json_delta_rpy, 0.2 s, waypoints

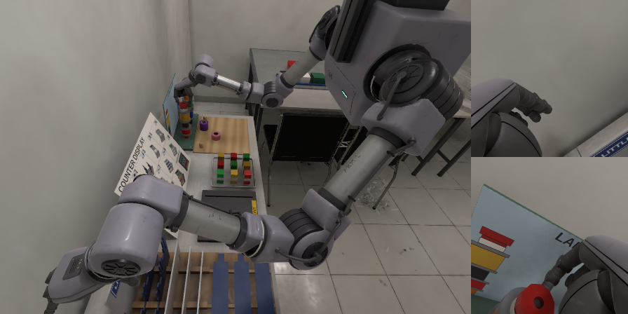R 589 -413 1035, 0 -2 -100, 95 -30 0, 20, tips 16 22 124, 22 69 126, 5 45 63, -12 43 55, -28 40 51. L 615 440 1145, 0 -3 -100, -100 1 0, 96, tips 15 12 123, 26 -105 124, 5 -106 125, -16 -106 122, -40 -102 103. Base. Camera 397 611 1633, -6 -73 -68, -100 2 7

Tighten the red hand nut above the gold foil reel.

{"right": {"position": {"x": 2.1, "y": 7.1, "z": -1.0}, "rotation": {"roll": 1.1, "pitch": -0.2, "yaw": 28.0}, "grip": 0.05, "thumb": {"thumb_x": 7.9, "thumb_y": 23.3, "thumb_z": -6.6}, "index": {"index_x": -1.9, "index_y": -24.0, "index_z": -8.1}, "middle": {"middle_x": 0.0, "middle_y": -0.8, "middle_z": 0.6}, "ring": {"ring_x": 0.1, "ring_y": 0.0, "ring_z": -0.1}, "little": {"little_x": 0.2, "little_y": 0.1, "little_z": -0.1}}, "left": {"position": {"x": 0.3, "y": 1.5, "z": 0.7}, "rotation": {"roll": 0.1, "pitch": 0.0, "yaw": 0.0}}}
